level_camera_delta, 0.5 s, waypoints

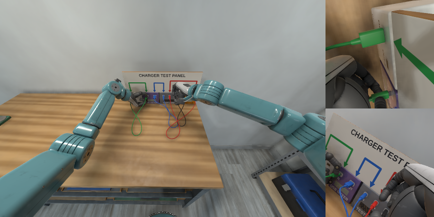R 57 342 444, -34 90 28, -19 -36 91, 11, tips 18 28 106, 17 65 108, 6 44 74. L -89 406 540, 84 10 53, 6 -99 9, 0, tips 16 -39 105, 19 -56 108, 6 -45 63. Base. Head 0 43. Camera 472, 0 68 73, 100 0 0

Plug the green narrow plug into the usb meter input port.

R500501501500500500501t500500501i500500500m500499500 L498497509501500500501t506475480i506525479m500500501 B500500500
